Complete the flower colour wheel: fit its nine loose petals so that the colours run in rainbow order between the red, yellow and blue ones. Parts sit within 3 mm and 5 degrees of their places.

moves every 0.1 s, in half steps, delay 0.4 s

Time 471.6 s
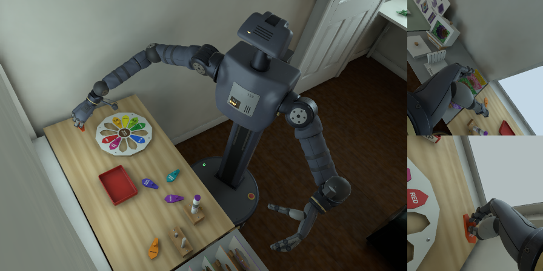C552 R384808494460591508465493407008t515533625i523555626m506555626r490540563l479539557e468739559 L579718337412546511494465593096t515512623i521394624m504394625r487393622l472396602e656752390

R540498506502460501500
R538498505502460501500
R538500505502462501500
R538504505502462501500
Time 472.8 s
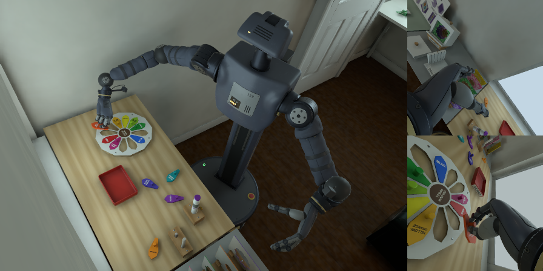C552 R410808496464590476548495412008t515533625i523555626m506555626r490540563l479539557e478744565 L579718337412546511494465593096t515512623i521394624m504394625r487393622l472396602e656752390

R506528501500492500500e500512488
R503522499
R501514498
hold
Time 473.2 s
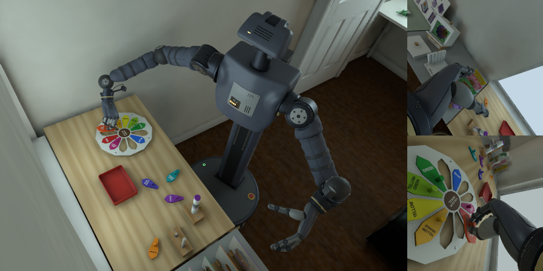C552 R416812497469590469565496424008t515533625i523555626m506555626r490540563l479539557e477745564 L579718337412546511494465593096t515512623i521394624m504394625r487393622l472396602e656752390

hold
hold
hold
R503502502502500501500
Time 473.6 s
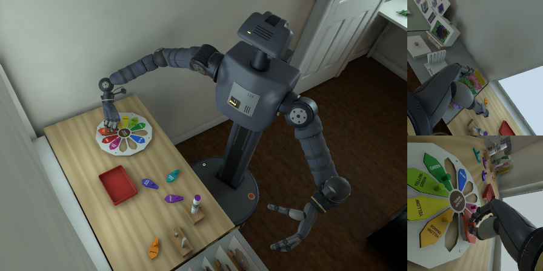C552 R417816497470590468567496426008t515533625i523555626m506555626r490540563l479539557e477747562 L579718337412546511494465593096t515512623i521394624m504394625r487393622l472396602e656752390

R505506503503500502500
R505510503503500502500
R503512502504500500500
R503510502
R504508500
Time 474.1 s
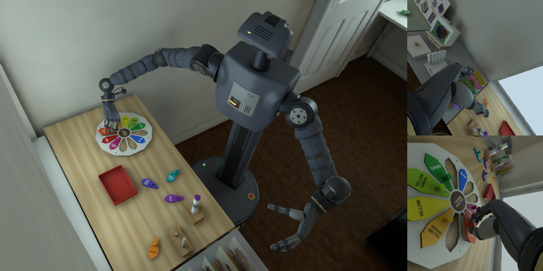C552 R417817497470590469567497425008t515533625i523555626m506555626r490540563l479539557e477747562 L579718337412546511494465593096t515512623i521394624m504394625r487393622l472396602e656752390

R504508500501500494500
R500506500501500487500
R496504500501500487500
R496504500501500489500
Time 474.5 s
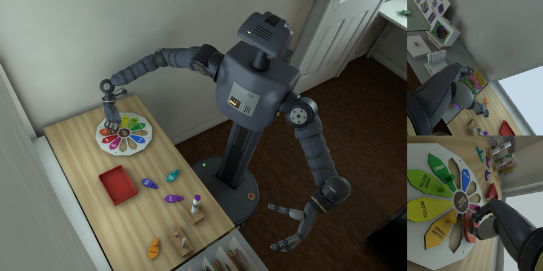C552 R418819497469591471567499425008t515533625i523555626m506555626r490540563l479539557e477747563 L579718337412546511494465593096t515512623i521394624m504394625r487393622l472396602e656752390

R497502501502500492500
hold
hold
hold
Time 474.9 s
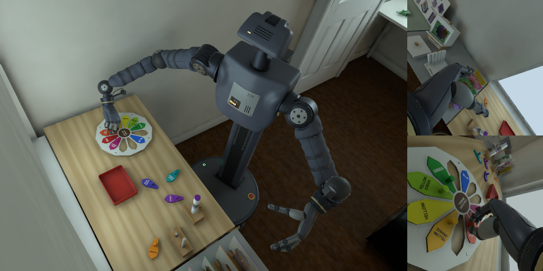C552 R418820497477593471566494425008t515533625i523555626m506555626r490540563l479539557e476748560 L579718337412546511494465593096t515512623i521394624m504394625r487393622l472396602e656752390

Re494486506
Re483466509
Re475452509
R500500500e475454504
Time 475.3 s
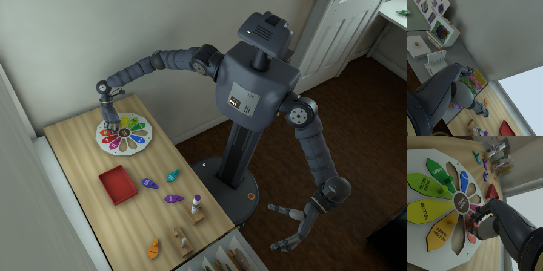C552 R418820497479594472566493425008t515533625i523555626m506555626r490540563l479539557e474748558 L579718337412546511494465593096t515512623i521394624m504394625r487393622l472396602e656752390

Re474454502
Re474456497
Re476460494
Re477460492
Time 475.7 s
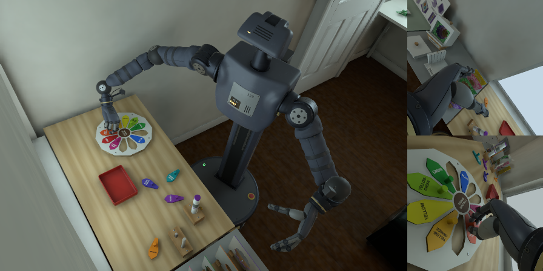C552 R418820497479594472566493425008t515533625i523556626m506555626r490540563l479539557e471742560 L579718337412546511494465593096t515512623i521394624m504394625r487393622l472396602e656752390

R502500501e480466491
Re488478493
hold
hold
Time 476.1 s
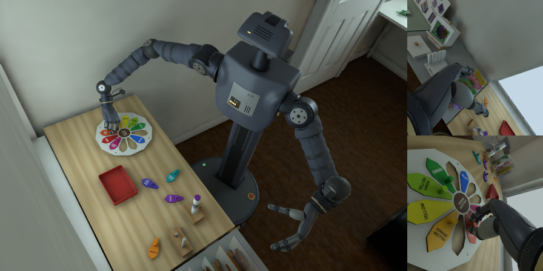C552 R418820497479594472566493425008t515533625i523556626m506555626r490540563l479539557e464731559 L579718337412546511494465593096t515512623i521394624m504394625r487393622l472396602e656752390

Rt499504499i500499499m500498499l500500499
Rt500501500m500499500
Rt500499500i500501500m500501500l500500501
Rt500498500i500503501m500502500l500500501
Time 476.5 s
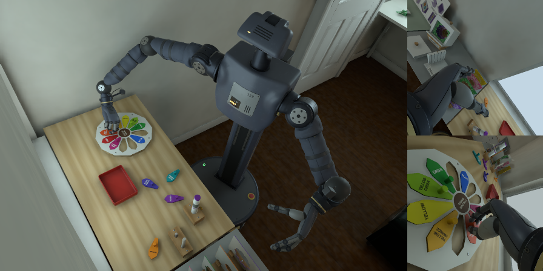C552 R418820497479594472566493425008t515533625i523555626m506555626r490540563l479539557e462728558 L579718337412546511494465593096t515512623i521394624m504394625r487393622l472396602e656752390

R500500500t500497500i500504501m500503500
Rt500496500i500505500m500504500
Rt500495500i500510500m500509500r500500501
Rt500498499i500509499m500507499r500500502l500500501
Ri500505500
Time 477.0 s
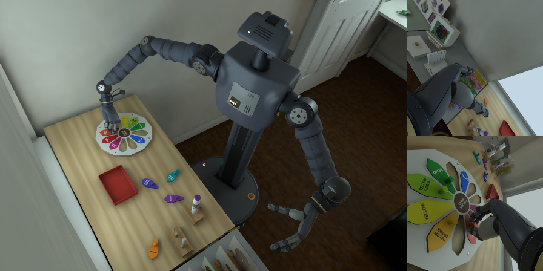C552 R418820497479594472566493425011t515531625i523557626m506557626r490540563l479539557e462728558 L579718337412546511494465593096t515512623i521394624m504394625r487393622l472396602e656752390

Rt500501500r500500502l500500502
Ri500499500
R500496500l501500501
R500490500
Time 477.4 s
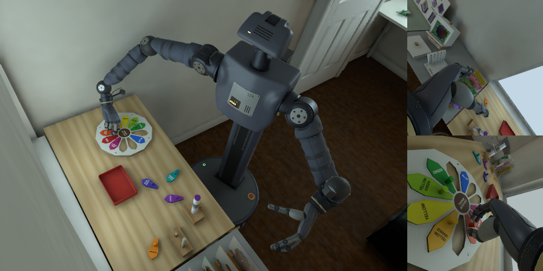C552 R418821497479594472566493425023t515527624i523566625m507565626r490540564l478539558e462728558 L579718337412546511494465593096t515512623i521394624m504394625r487393622l472396602e656752390

R500480500e499484506
R502470501e502478513
R507462492501500498500e499470511
R516458479502500497500e497466510
R530462462507498492500e497478505
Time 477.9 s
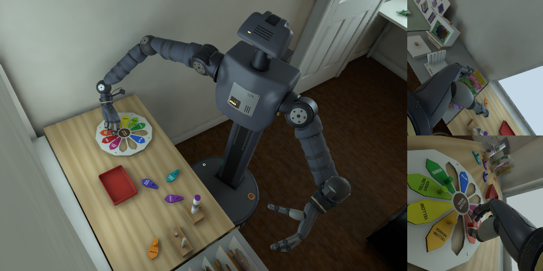C552 R418819497479594472566493425023t515528625i523565625m507566625r490540566l479539560e462727558 L579718337412546511494465593096t515512623i521394624m504394625r487393622l472396602e656752390

R544470445510496490500t500499500i500501500m500501500
R554476427512496486500
R563482419513496484500
R567488416514494483500
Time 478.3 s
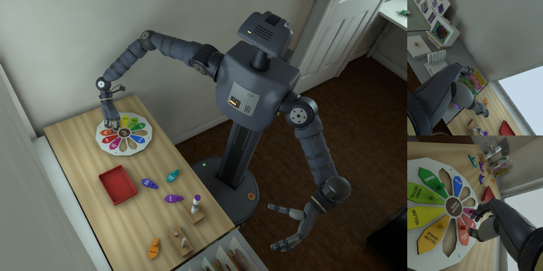C552 R419812495480594473566492425023t515528625i523565625m507566625r490540566l479539560e462721560 L579718337412546511494465594096t515512623i521394624m504394625r487393622l472396602e656752390

R565494415514494483500i500501500m500501500
R566498413514496483500
R568500414514496483500
R566504413516496484500
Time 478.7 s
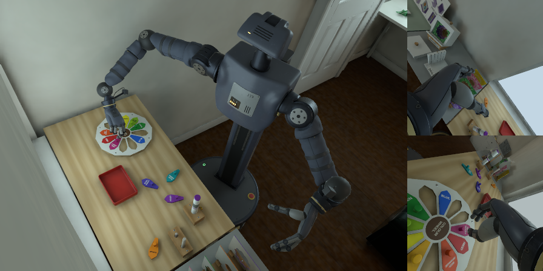C552 R433807479491598482568493427024t515527625i523566625m507567625r490540566l479539560e460725556 L579718337412546511494465593096t515512623i521394624m504394625r487393622l472396602e656752390

R566506413516494484500
R566510413516494484500e498552417
R567512416516496484500
R567516416515496485500
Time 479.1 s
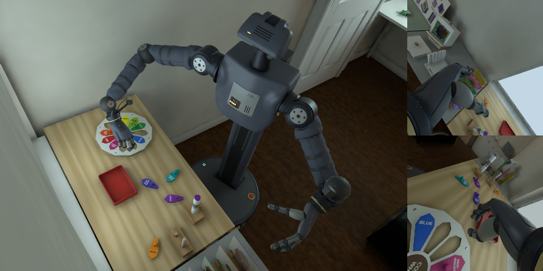C552 R446806463503600491569492428025t515527625i523567625m507567625r490540566l479539560e460736548 L579718337412546511494465593096t515512623i521394624m504394625r487393622l472396602e656752390

R566522418515496485500
R560524426512496486500
R550522434511496488500
R538518452509498491500
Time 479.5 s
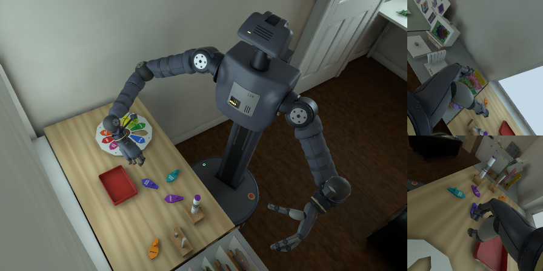C552 R462809443516599506571492430025t515527625i523567625m507567625r490540566l479539560e460751525 L579718337412546511494465593096t515512623i521394624m504394625r487393622l472396602e656752390

R525512471505498496500
R512506486
R505502496501500498500
R500500500
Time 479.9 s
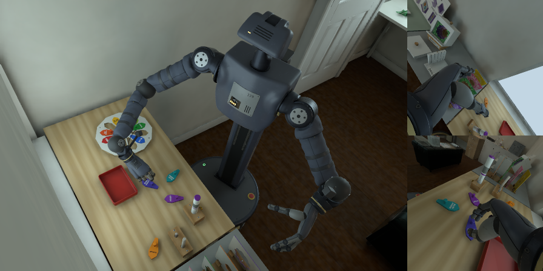C552 R474813429525596515573492432025t515527625i523567625m507567625r490540566l479539560e463757511 L579718337412546511494465593096t515512623i521394624m504394625r487393622l472396602e656752390

R500500500500500500500
hold
R499508502
R496518503
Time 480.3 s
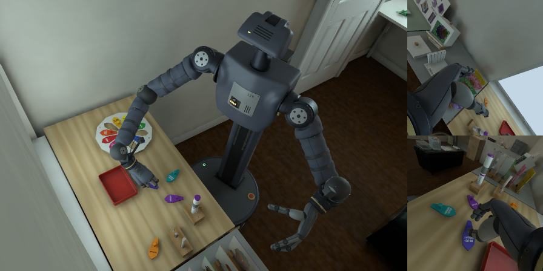C552 R477815425527595518573492432025t515527625i523567625m507567625r490540566l479539560e464758505 L579718337412546511494465593096t515512623i521394624m504394625r487393622l472396602e656752390

R497528501
R498532499
R498528499
R500520500497500501500
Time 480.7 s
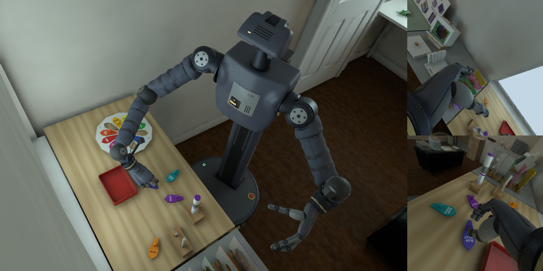C552 R477816425527595518573492432025t515527625i523567625m507567625r490540566l479539560e464758505 L579718337412546511494465593096t515512623i521394624m504394625r487393622l472396602e656752390

R500512500
R499504502
Rt500499500
Rt500503500i500498500m500497500
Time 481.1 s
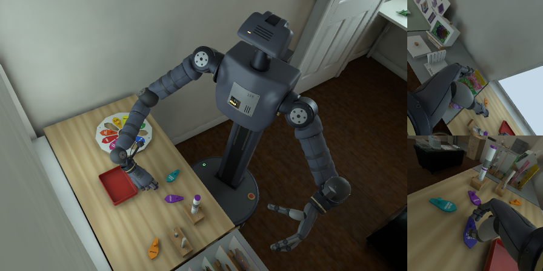C552 R477822425527595517573491432025t515527625i523567625m507567625r490540566l479539560e466760503 L579718337412546511494465593096t515512623i521394624m504394625r487393622l472396602e656752390

Rt500506500i500495500m500495500
Rm500495500
Rt500506500i500495500m500495500
Rt500505500i500495500m500495500
Rt500505500i500495500m500495500
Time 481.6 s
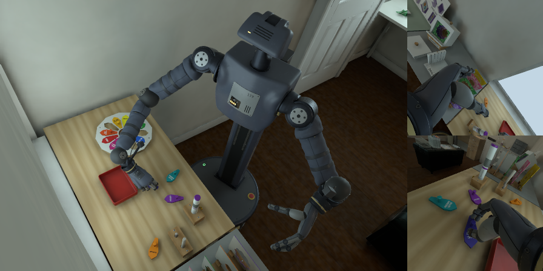C552 R477823425527595517573491432023t515528625i523566625m507566625r490540566l479539560e467761503 L579718337412546511494465593096t515512623i521394624m504394625r487393622l472396602e656752390

Rt500505500i500495500m500494500
Rt500501500i500499500m500494500
Rt500503499i500498499m500499499
Rt500506498i500497499m500499499r500500499l500500499
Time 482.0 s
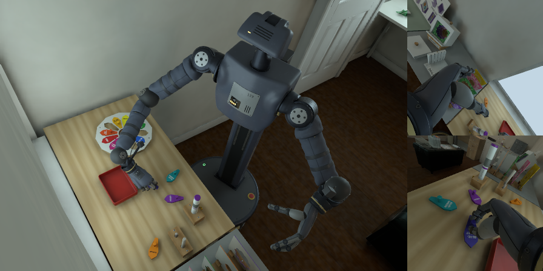C552 R477823425527595517573491432011t515534625i523561625m507561626r490540566l479539560e467761503 L579718337412546511494465593096t515512623i521394624m504394625r487393622l472396602e656752390

Rr500500498l500500498
hold
Rr500500498l500500498
hold
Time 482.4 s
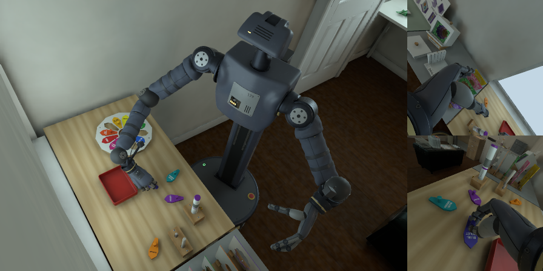C552 R477823425527595517573491432008t515535625i524559626m507557626r490540566l479539560e467761503 L579718337412546511494465593096t515512623i521394624m504394625r487393622l472396602e656752390

hold
R500494500
R500488500
R500478500500502500500
R499468502500504500500
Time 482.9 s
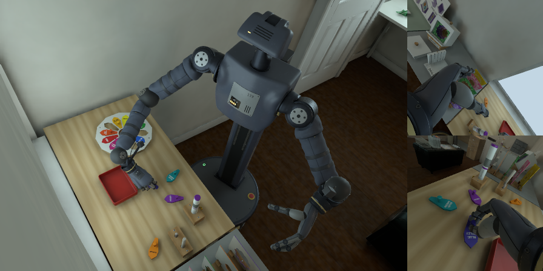C552 R477823425527595517573491432007t515536625i524559626m507557626r490540563l479539557e467761503 L579718337412546511494465593096t515512623i521394624m504394625r487393622l472396602e656752390

R499464506500508500500
R497466510500514500500
R492474514500524500500e485486547
R489484519502532501500
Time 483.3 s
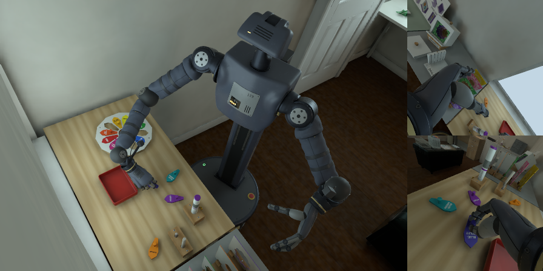C552 R477820425527595517573491432007t515536625i524559626m507557626r490540563l479539557e466760504 L579718337412546511494465593096t515512623i521394624m504394625r487393622l472396602e656752390

R487488523502538501500
R486490524500538500500
R486490524500538500500
R489492524500540500500t501505499i499497499m499498499
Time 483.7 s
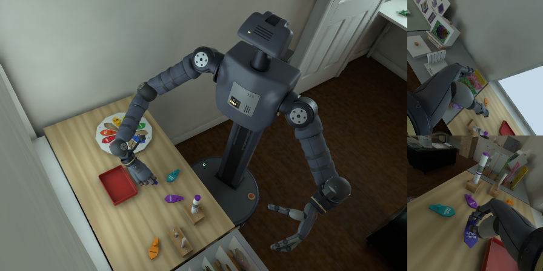C552 R476813427528595514565492424007t515536625i524559626m507557626r490540563l479539557e463758511 L579718337412545511494465593096t515512623i521394624m504394625r487393622l472396602e656752390

R489492524500540500500
R487492523500538500500
R487492523502538501500
R489494524502538501500
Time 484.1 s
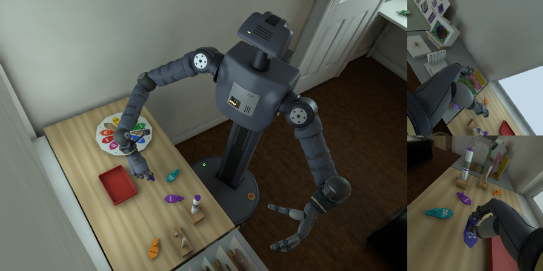C552 R473811432530595506542493409007t515536625i524559626m507557626r490540563l479539557e462755525 L579718337412546511494465593096t515512623i521394624m504394625r487393622l472396602e656752390

R489496524500538500500
R489496524500540500500
R489494524502540501500
R489494524503538499500
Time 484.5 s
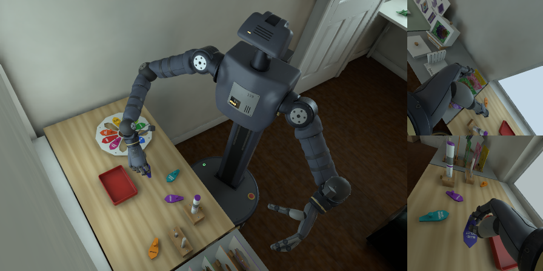C552 R470809436530595498513493401006t515536625i524558626m506557626r490540563l479539557e462750537 L579718337412546511494465593096t515512623i521394624m504394625r487393622l472396602e656752390

R487494523501538498500
R489496524500540500500
R490498522502540501500
R490498522503540499500
